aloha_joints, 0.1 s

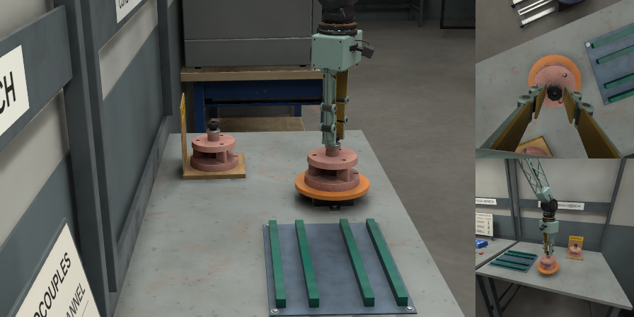R joints 33 47 98 0 35 -3, 714 -442 171, 1 0 -100, 50 86 0, 42. Torso joints 280. Base. Camera 943 1118 683, 0 -94 -35, -100 0 -2
[0.574, 0.815, 1.712, 0.003, 0.605, -0.051, 0.24, 0.280, 0.000, 0.000, 0.000]

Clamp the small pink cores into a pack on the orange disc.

[0.574, 0.814, 1.713, 0.000, 0.605, -0.397, 0.24, 0.280, 0.000, 0.000, 0.000]
